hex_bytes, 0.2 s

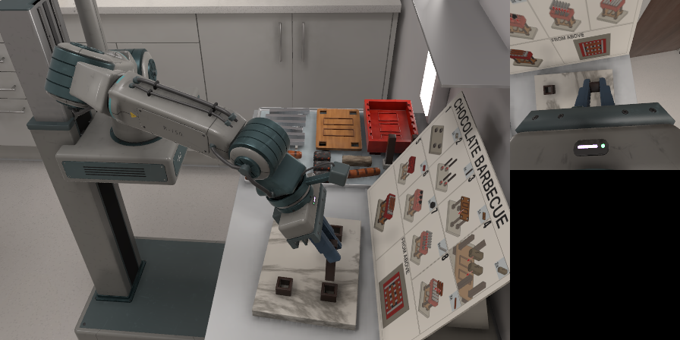R 95 612 535, 49 87 -9, -20 0 -98, 15. Base. Camera 1637, -3 63 77, 100 5 0

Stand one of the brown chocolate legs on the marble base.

79F7F68AA800800800FFF800800800
